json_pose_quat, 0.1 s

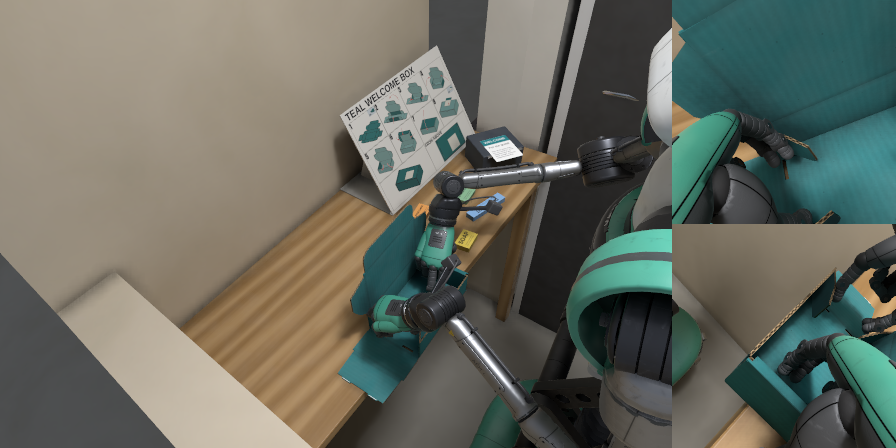R 382 -58 21, -2 -6 -100, -15 99 -6, 71, tips 15 4 124, 23 89 126, 7 90 126, -10 40 66, -22 39 60. L 399 115 48, 1 -18 -98, -100 -8 1, 48, tips 16 -16 124, 24 -79 126, 6 -80 125, -10 -41 66, -22 -39 60. Base. Camera 108 590 910, 47 -54 -70, -82 -55 -13
{"right": {"position": [0.382, -0.058, 0.021], "rotation": [0.013, 0.077, -0.997, 0.030], "gripper": 0.071, "thumb": [0.015, 0.004, 0.124], "index": [0.023, 0.089, 0.126], "middle": [0.007, 0.090, 0.126], "ring": [-0.010, 0.040, 0.066], "little": [-0.022, 0.039, 0.060]}, "left": {"position": [0.399, 0.115, 0.048], "rotation": [0.063, 0.732, -0.675, 0.065], "gripper": 0.048, "thumb": [0.016, -0.016, 0.124], "index": [0.024, -0.079, 0.126], "middle": [0.006, -0.080, 0.125], "ring": [-0.010, -0.041, 0.066], "little": [-0.022, -0.039, 0.060]}, "base": [0.000, 0.000, 0.000]}

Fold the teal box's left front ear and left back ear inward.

{"right": {"position": [0.383, -0.060, 0.012], "rotation": [0.017, 0.073, -0.996, 0.043], "gripper": 0.075, "middle": [0.004, 0.099, 0.128], "little": [-0.021, 0.039, 0.060]}, "left": {"position": [0.401, 0.148, 0.050], "rotation": [0.050, 0.728, -0.680, 0.075], "gripper": 0.051, "thumb": [0.017, -0.014, 0.125], "middle": [0.006, -0.079, 0.125], "little": [-0.021, -0.039, 0.060]}}
